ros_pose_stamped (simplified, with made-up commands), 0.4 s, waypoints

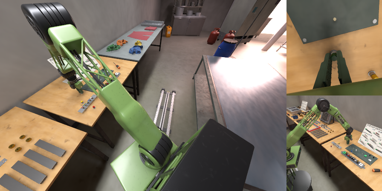R 884 145 7, 0 0 -100, -87 -50 0, 14. Base. Camera -1 141 676, 50 -46 -74, -68 -74 0
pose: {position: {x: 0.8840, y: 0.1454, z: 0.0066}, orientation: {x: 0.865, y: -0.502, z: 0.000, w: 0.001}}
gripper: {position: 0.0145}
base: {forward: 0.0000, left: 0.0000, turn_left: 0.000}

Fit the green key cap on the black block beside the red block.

pose: {position: {x: 0.8752, y: 0.0974, z: 0.0381}, orientation: {x: 0.833, y: -0.553, z: 0.001, w: 0.002}}
gripper: {position: 0.0089}
